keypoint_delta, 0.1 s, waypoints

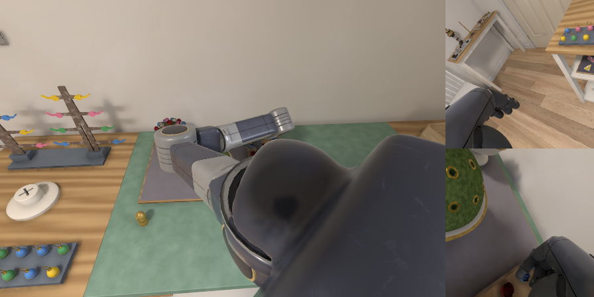R 119 572 607, 15 98 9, -54 0 84, 17, tips 15 24 124, 15 69 125, 6 43 74, -10 40 66, -21 39 60. L -558 344 -273, 0 100 0, 87 0 -50, 96, tips 15 12 123, 21 -106 124, 4 -106 125, -13 -107 122, -28 -104 102. Base. Head -60 43. Camera 638, 0 68 73, 100 0 0

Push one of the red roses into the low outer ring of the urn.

R500515498497500505503499498t500501500i500500500m500500500r500500499l500500500 L500500500500500500500500500 B500500500 E501500
